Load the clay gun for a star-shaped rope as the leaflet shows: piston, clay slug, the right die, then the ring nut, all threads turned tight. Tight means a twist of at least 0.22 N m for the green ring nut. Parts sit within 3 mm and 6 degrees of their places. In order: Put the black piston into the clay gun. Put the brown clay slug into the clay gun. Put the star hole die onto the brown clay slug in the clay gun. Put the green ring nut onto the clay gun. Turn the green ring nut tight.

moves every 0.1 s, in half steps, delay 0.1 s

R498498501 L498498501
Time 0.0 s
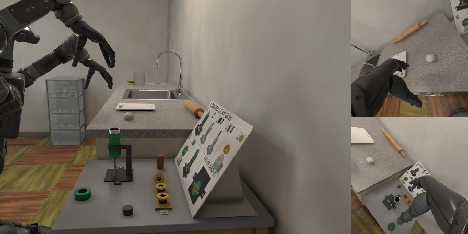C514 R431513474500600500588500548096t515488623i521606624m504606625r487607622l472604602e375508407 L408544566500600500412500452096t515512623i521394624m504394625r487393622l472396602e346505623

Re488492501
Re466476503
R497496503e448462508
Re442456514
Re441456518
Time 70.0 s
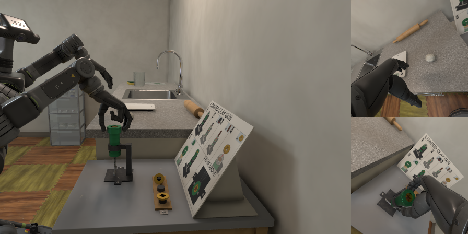C514 R448568472500600499588501547055t515511625i524581625m506582626r490540563l478539558e387553402 L408544566500600500412500452096t515512623i521394624m504394625r487393622l472396602e346504623

R498498501502386499500r500500502
R498496501502386499500r500500502
R496496501500386500500r500500502
R496496501500392500500
R499496502500428500500
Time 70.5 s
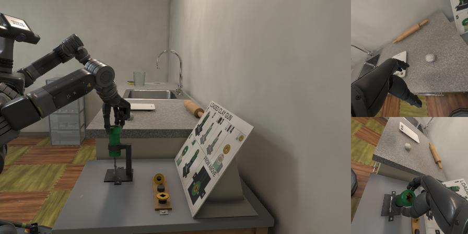C514 R448568472500600499509501600055t515512625i524582625m506582626r490540566l479539560e394545405 L408544566500600500412500452096t515512623i521394624m504394625r487393622l472396602e346504623

R499498502502470499500
hold
hold
hold
R498496501
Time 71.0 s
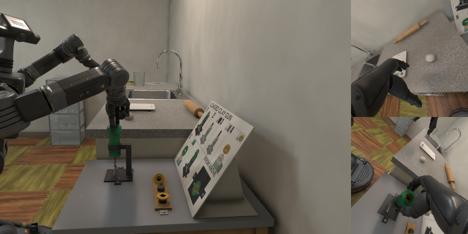C514 R448568472500600501487500599055t515512625i524582625m506582626r490540566l479539560e395543406 L408544566500600500412500452096t515512623i521394624m504394625r487393622l472396602e346504623

Rt500503500i500497500m500497500
Rt500505500i500495500m500494500
R496498499498502501500
R496498499498504501500t500504500i500495500m500494500
R498498501500506500500t500504500i500495500m500494500
R498498501500512500500t500504500i500495500m500499499
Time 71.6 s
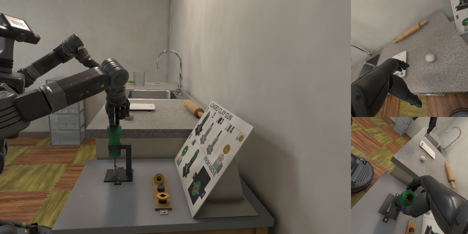C514 R448568472500600500489500599045t515516625i524575625m506576626r490540566l479539560e395543406 L408544566500600500412500452096t515512623i521394624m504394625r487393622l472396602e346504623

R498498501500524500500t500501500i499500500m500498499
R498498501499554498500t501507499i499498500m500495498r500500499l500500499
R498498501499584498500t501514498i499495499m500491498r500500497l500500497
R498498501499602498500t502518496i499491498m499489497l501500497
R498498501502604499500r500500497e470534487
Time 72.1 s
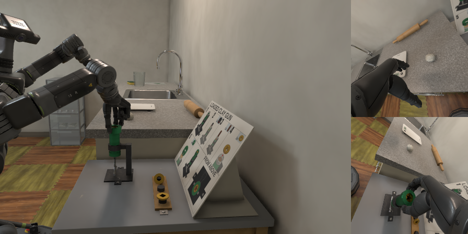C514 R448568472500600499541501591042t515518624i524575625m507576625r490540564l479539557e388550402 L408544566500600500412500452096t515512623i521394624m504394625r487393622l472396602e346504623

R500498500502606499500i499490498m499488497r500500497l501501497
R500496500502604499500t501516497
R500496500500606500500t500516497r500500497
R500496500500606500500r500500497l500500498
R500496500499606498500
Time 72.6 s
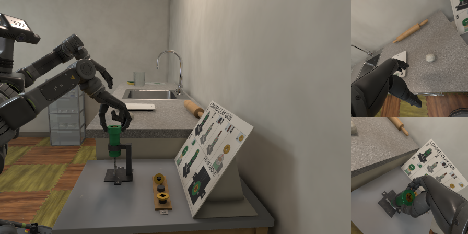C514 R448568472499600500597501524042t516518624i524574625m506575625r490540560l479540554e389549402 L408544566500600500412500452096t515512623i521394624m504394625r487393622l472396602e346504623

R499496498499606498500t499517497r500501497l500500498
R499496498499606498500e561432548
R499496498500604500500 Le502504501
R497496497500594500500t498518497i499492499m500490498r500501499l500501499e551434552
R498498499500582500500e539432552
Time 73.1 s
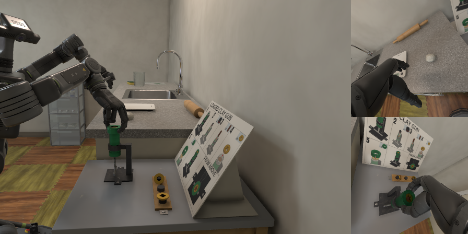C514 R449568472500600500580500440042t516517624i524573625m506574625r490541557l479540552e404534414 L408544566500600500412500452096t515512623i521394624m504394625r487393622l472396602e346505623

R498496499500568500500e522426544
R495496497498542501500m500491498r499501499l500501499
hold
R496498499
hold
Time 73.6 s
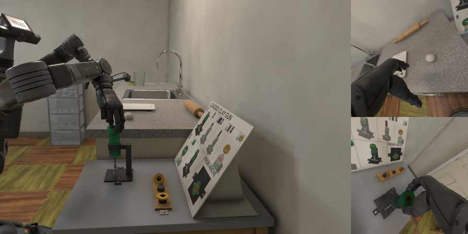C514 R449568472500600499556499417042t515517625i524573625m507574626r490542556l478542551e407524420 L408544566500600500412500452096t515512623i521394624m504394625r487393622l472396602e346505622

Rt500517497i499494499m499492498r500501500
R496498499500498500500t500508499i499497499m500496499
R496498499500496500500t500499500i500501500m500501500r500499500
R496498499500492500500t500499500r500499500
R496498499501488502500t499499500i500502500m500502500
R496498501502472501500t499499500i500503500m500503500
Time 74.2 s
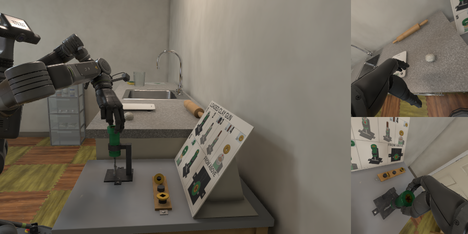C514 R449568472500600499559499419046t516514625i524574625m507575626r490542556l478542551e407524419 L408544566500600500412500452096t515512623i521394624m504394625r487393622l472396602e346505623

R497498503502452499500t499497500i500504500m500504500
R497498503500428500500t499495499i500507500m500506499r500500503l501498502
R497498503500410500500t499497499r500499503l501498505
R496498501500400500500t500500499m499503500r500499507l500499504
R496498501500398500500t500502500i499501500m499501500l500499503
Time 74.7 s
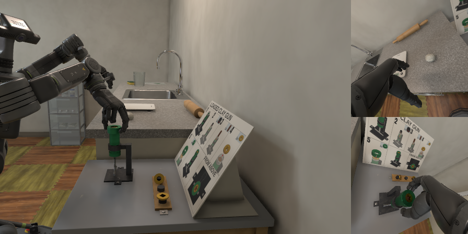C514 R448568472500600500595500470057t515510624i524582625m507582625r490541560l479540554e397539408 L408544566500600500412500452096t515512623i521394624m504394625r487393622l472396602e346505623

R496498501500398500500l500500505
R496498501500398500500r500499503
R496498501500396500500r500500502
R496498501502398499500r500500502
R496498501502398499500
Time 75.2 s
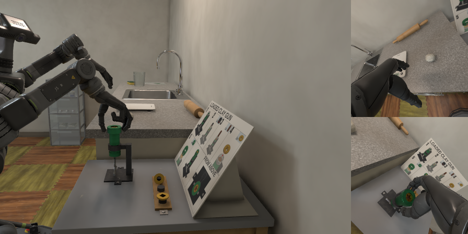C514 R448568472499600499583501556055t515512624i523582625m506582625r490540565l478540559e387553401 L408544566500600500412500452096t515512623i521394624m504394625r487393622l472396602e346505623

R496496501502398499500
R496496501500398500500
R498496501500400500500
R498498501500426500500
R498498501502464499500
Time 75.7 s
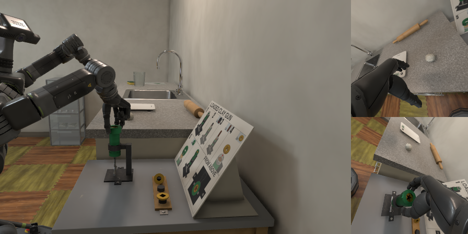C514 R448568472500600500516500599055t515512624i523582625m506582625r490540566l478540559e391547404 L408544566500600500412500452096t515512623i521394624m504394625r487393622l472396602e346505623

hold
hold
hold
R499496502499502498500t500504500i500496500m500496500
Rt500505500i500495500m500495500
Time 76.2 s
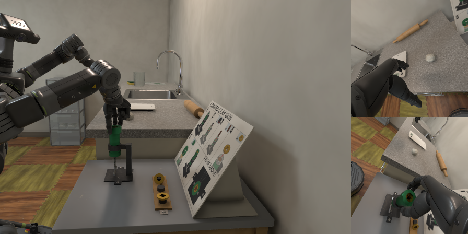C514 R448568472500600500512500599054t515512624i523581625m506582625r490540566l478540559e392547404 L408544566500600500412500452096t515512623i521394624m504394625r487393622l472396602e346505623

R496496501498504499500t500505500i500495500m500495500
R496498501498504501500t500504500i500495500m500495500
R496498501500512500500t500504500i500495500m500495500
R498498501500524500500t501504500i500498500m500498500
R498498499500558500500t502518497i499493499m500493498r500500498l501500498
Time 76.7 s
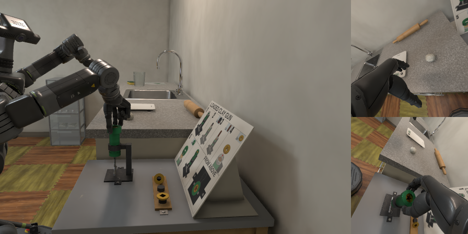C514 R448568472500600499521500598045t514516624i524576626m506576626r490540566l478540559e391548403 L408544566500600500412500452096t515512623i521394624m504394625r487393622l472396602e346505623

R498498501500590500500t503530492i499487497m500487495r500500497
R498498501501608498500t504533490i498484496m500484494l501500497
R499496502501612498500t504534490i498481496m500482494r500500497e489514497
R499496502500612500500t504533490r500500497l501500498
R501496502500612500500l500500498
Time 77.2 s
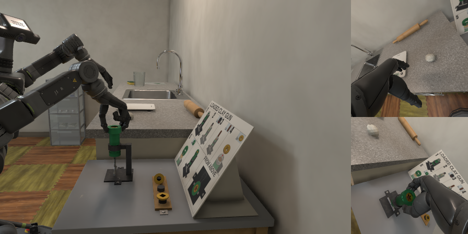C514 R448568472500600500589500546041t515519624i524575625m507576625r490540562l479540556e387552401 L408544566500600500412500452096t515512623i521394624m504394625r487393622l472396602e346505623

R500496500499612498500r500500497l500500498
R500496500501612498500
R500496500501602498500r500501497l500501498
R499496498499592498500e554436548
R499496496500580500500t512534490i497484496l500501498
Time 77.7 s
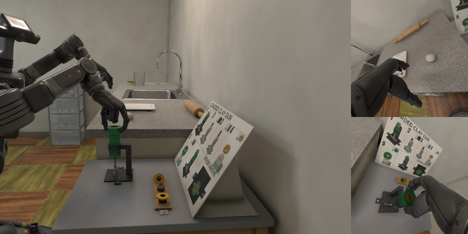C514 R448568473500600500592500460040t506519623i525573625m508576625r490541558l478541553e400538410 L408544566500600500412500452096t515512623i521394624m504394625r487393622l472396602e346505623

R498494494500570500500t516534490m497481494r500501498l500501498
R497496497500558500500t520534490e530460535
R497496497498548501500e518450530
R497496497501542502500t522535489i495485496m499483495r499502499e511452526
R497496495501536502500e506458521
